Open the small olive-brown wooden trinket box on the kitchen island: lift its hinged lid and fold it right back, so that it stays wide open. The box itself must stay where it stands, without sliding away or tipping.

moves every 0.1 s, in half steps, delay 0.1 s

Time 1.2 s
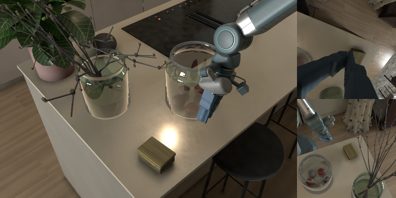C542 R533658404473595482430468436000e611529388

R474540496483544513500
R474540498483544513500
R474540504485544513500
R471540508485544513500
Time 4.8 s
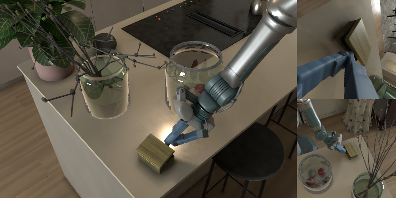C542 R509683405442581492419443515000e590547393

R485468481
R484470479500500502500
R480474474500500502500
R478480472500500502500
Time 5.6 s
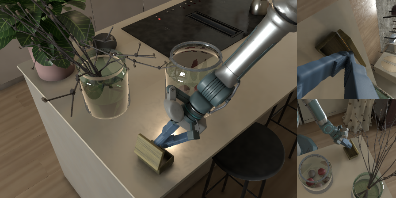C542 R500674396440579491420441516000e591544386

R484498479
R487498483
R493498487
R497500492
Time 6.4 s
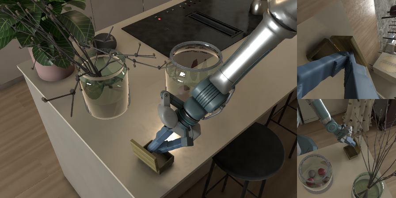C542 R496674391439579491421441516000e589545383

hold
R504496498
R504494496
hold
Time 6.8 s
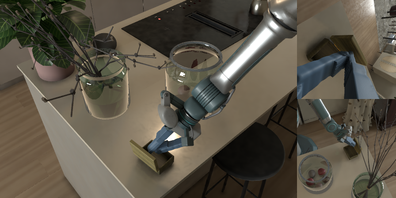C542 R496674391439579491421440516000e589545383

hold
hold
R518492503500500500510
R535482509498500500540
R555468510498500500540
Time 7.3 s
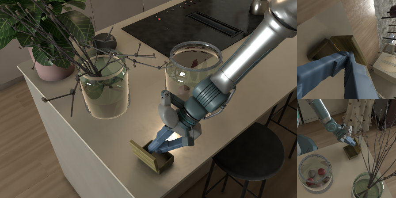C542 R497673391439579491421441516000e590544383

R569460509500500500540
R580458508500500498540
R580458506500500498540
R568464503500500498533
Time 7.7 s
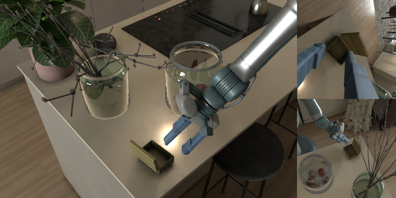C542 R510666394439579491421441516057e600536384

R552474500
R528486500500500498500
hold
R502498498
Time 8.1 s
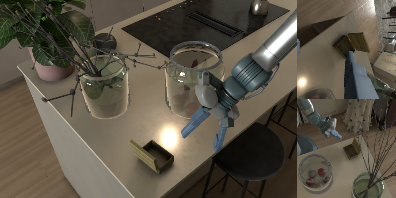C542 R521660394440579491421441516090e609529383

hold
hold
hold
hold
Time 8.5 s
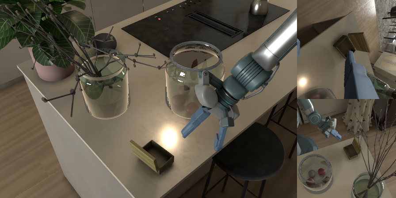C542 R521660394440580491420442516090e609529383

hold
hold
hold
hold
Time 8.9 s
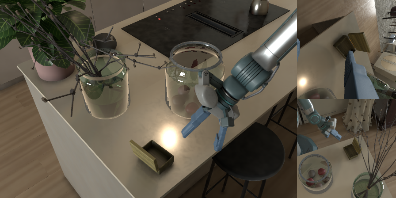C542 R521661394440580491420442516090e609529383

hold
hold
hold
hold
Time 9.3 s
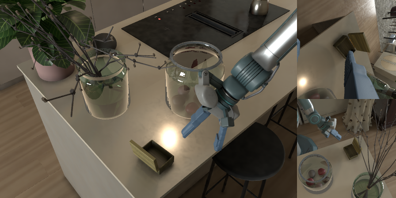C542 R521661394440580491420442516090e609529383

done
